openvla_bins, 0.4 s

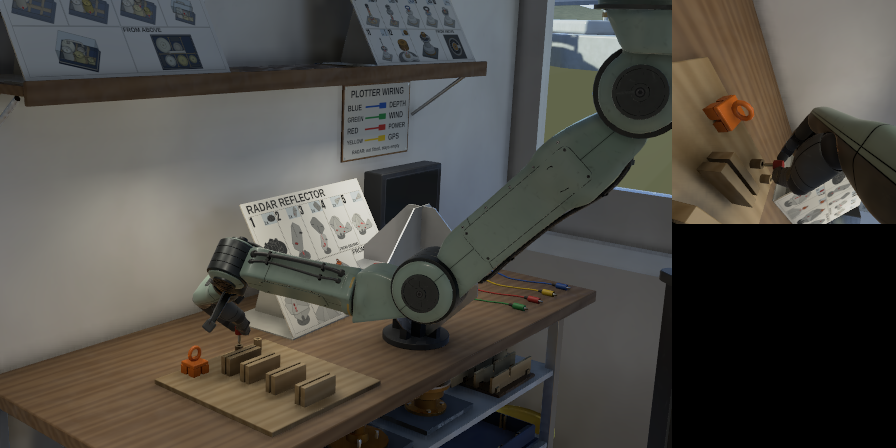R -189 195 1658, 37 63 69, -75 -24 62, 2, tips 19 40 148, 22 69 150, 8 54 76, -13 50 68. Base. Camera 651, 2 -97 -23

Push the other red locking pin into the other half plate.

128 122 127 128 128 128 0 128 128 128 128 128 128 128 128 128 128 130 127 128 128 128
